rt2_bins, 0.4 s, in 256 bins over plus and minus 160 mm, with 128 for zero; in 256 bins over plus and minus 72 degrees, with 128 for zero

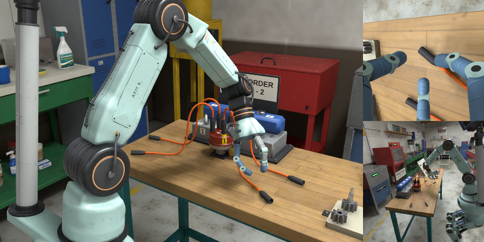R 358 -221 890, -30 -48 -83, 46 69 -56, 42, tips 0 -34 147, 23 13 147, -23 13 147. Base. Camera -488 -601 1392, 74 57 -36, 61 -80 -2

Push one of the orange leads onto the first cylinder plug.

0 129 128 107 127 130 128 242 128 134 126 122 124 125 134 124 125 128 128 128
